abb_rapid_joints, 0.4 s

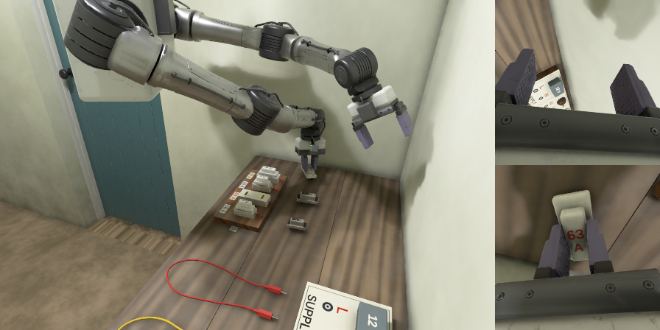R joints 56 -16 -85 37 53 -79 -40, 531 113 41, 2 -14 -99, -99 -13 0, 22. L joints 80 -8 -89 58 61 -58 -56, 641 -188 287, 46 -32 -83, 64 -52 56, 86. Torso joints 456. Base. Camera 324 -851 570, -1 88 -48, 100 1 -1
T_ROB_R: MoveAbsJ [56.3,-15.9,-84.6,36.9,52.8,-79.5,-40.2], vmax, fine, tool0;
T_ROB_R: g_MoveTo 22.2;
T_ROB_L: MoveAbsJ [80.3,-7.7,-89.1,58.3,60.5,-58.1,-56.1], vmax, fine, tool0;
T_ROB_L: g_MoveTo 86.3;
Set_torso [456.3];
Set_base [0.0,0.0,0.0];

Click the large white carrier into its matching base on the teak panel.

T_ROB_R: MoveAbsJ [57.1,-14.5,-84.2,40.3,52.9,-81.4,-38.9], vmax, fine, tool0;
T_ROB_R: g_MoveTo 0.5;
T_ROB_L: MoveAbsJ [80.3,-7.8,-89.1,58.2,60.6,-58.1,-56.2], vmax, fine, tool0;
